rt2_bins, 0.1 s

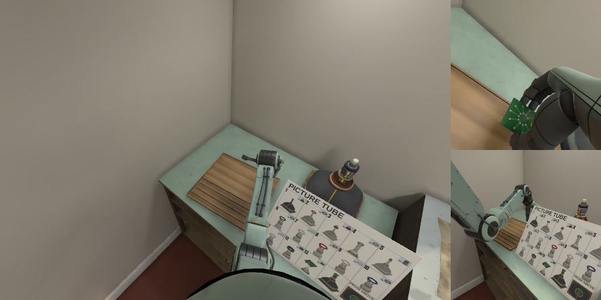R 725 104 103, 0 0 -100, 99 -13 0, 54, tips 19 19 148, 31 92 150, 8 92 150, -14 51 67. Base. Camera 103 35 885, 62 30 -72, 43 -90 0

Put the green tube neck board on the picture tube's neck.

0 128 128 130 128 128 128 168 128 128 128 128 128 128 128 128 128 128 128 128 128 128 128
